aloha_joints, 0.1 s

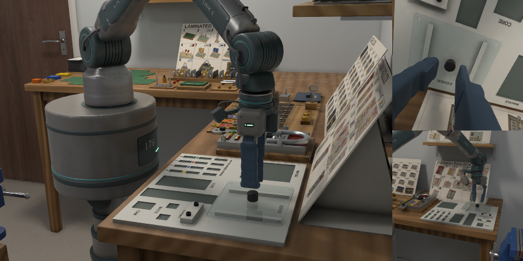R joints 36 50 76 0 54 -37, 572 -386 68, -1 1 -100, -2 100 1, 33. Torso joints 213. Base. Camera 748 -1232 423, -32 90 -29, 95 32 -3
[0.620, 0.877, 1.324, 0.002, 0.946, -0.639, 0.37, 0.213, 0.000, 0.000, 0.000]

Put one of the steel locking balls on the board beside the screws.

[0.587, 0.815, 1.387, -0.033, 0.999, -0.694, 0.27, 0.213, 0.000, 0.000, 0.000]
